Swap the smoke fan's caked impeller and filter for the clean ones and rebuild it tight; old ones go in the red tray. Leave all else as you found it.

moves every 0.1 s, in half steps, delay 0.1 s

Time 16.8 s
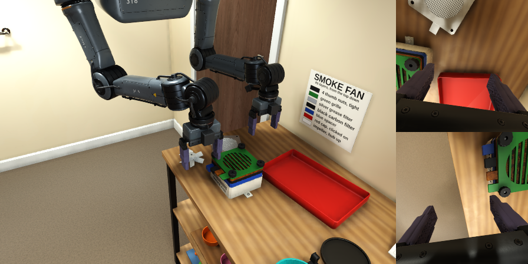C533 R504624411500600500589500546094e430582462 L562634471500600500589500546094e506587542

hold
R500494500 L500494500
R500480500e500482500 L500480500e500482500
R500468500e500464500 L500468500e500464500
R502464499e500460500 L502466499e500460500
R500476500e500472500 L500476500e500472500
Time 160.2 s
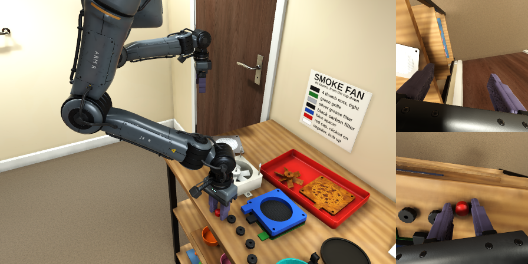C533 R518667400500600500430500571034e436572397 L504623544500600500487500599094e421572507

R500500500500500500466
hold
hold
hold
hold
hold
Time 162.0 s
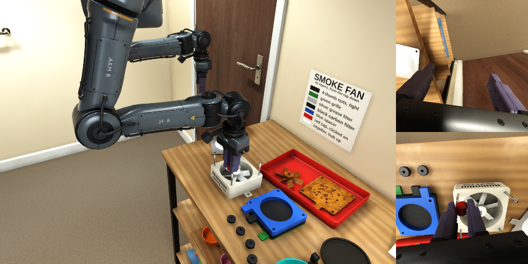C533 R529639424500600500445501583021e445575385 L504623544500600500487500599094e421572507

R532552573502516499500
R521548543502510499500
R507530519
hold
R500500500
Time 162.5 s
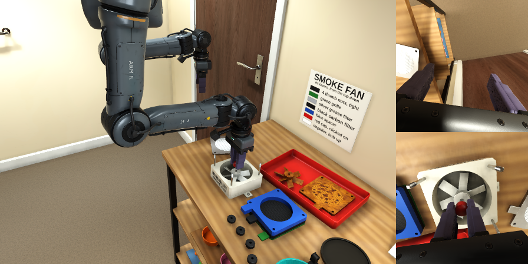C533 R535650438500600500454500589021e459579393 L504623545500600500487500599094e421572507

hold
R500502500
R499512498
R499522498
R500520500
R500514500
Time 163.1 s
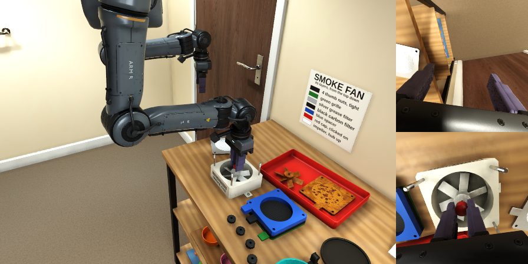C533 R535651438500600500454500589021e459579394 L504623544500600500487500599094e421572507

hold
hold
hold
R500506500
R500512500
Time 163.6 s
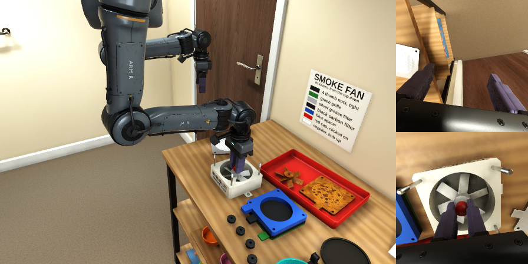C533 R535654438500600500454500589021e459579394 L504623544500600500487500599094e421572507

R500512500
R499510498
R499512498
R499514498
R499516498
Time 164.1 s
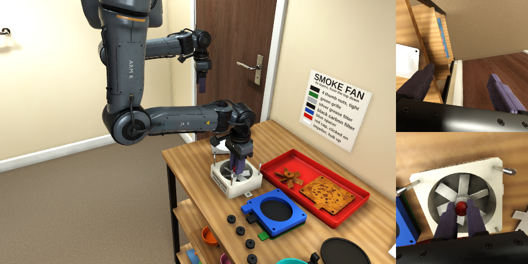C533 R535656438500600500454499589021e459579395 L504623544500600500487500599094e421571507

R499516498
hold
hold
R499506498
R499498498
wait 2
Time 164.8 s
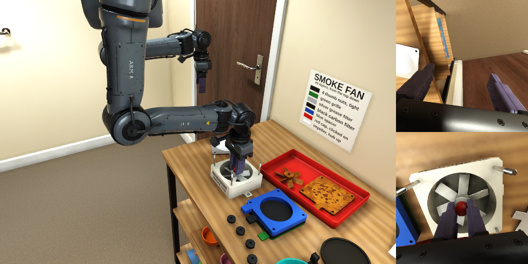C533 R535656438500600500454500589021e459579395 L504623545500600500487500599094e421572507

hold
hold
R499500498500502500513
hold
hold
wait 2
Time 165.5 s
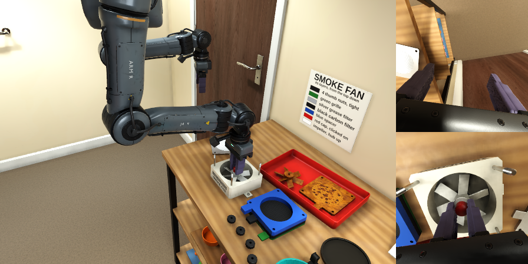C533 R535656438500600500455500589028e459579395 L504623544500600500487500599094e421572507

hold
hold
hold
R500478500
R501456497
R502440481
